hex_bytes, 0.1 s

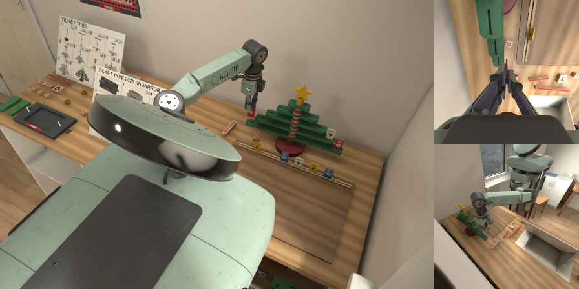R 127 824 975, 0 100 -1, -45 -1 -90, 2. Base. Camera 986, 0 73 69, 100 0 0

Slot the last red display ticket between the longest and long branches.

7E37AF85A800800800FFF800800800
